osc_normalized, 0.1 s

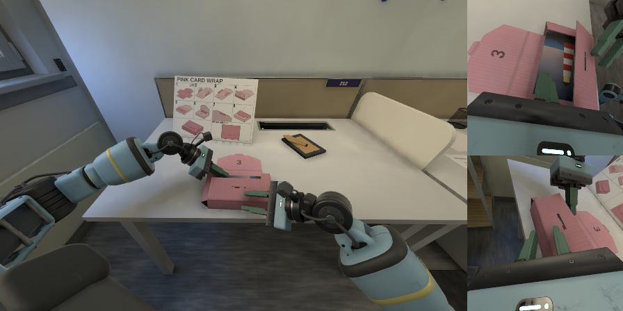R 500 112 798, 5 91 -42, 86 17 47, 31. L 576 226 787, 30 -70 -65, -92 -40 0, 0. Base. Camera 233 35 1179, 72 33 -61, 41 -91 0

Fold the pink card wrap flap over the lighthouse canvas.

[0.012, 0.003, -0.004, 0.005, 0.002, 0.001, 0.51, 0.002, -0.001, 0.006, 0.000, 0.000, 0.000, 1.00, 0.000, 0.000, 0.000]
